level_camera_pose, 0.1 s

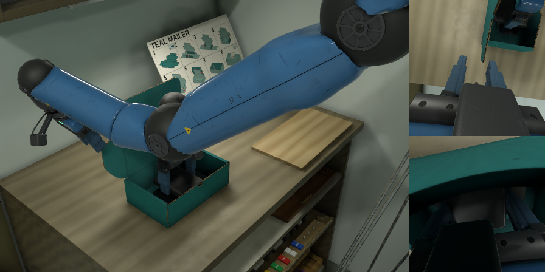R -77 732 949, 0 100 0, 65 0 76, 87. L -265 557 873, 28 89 36, 74 4 -67, 35. Base. Camera 774, -1 53 85, 100 1 0
R481683487500600500565500576087 L434639468528589536574504433035 B500500500

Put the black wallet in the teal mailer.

R481683487500600500566500576094
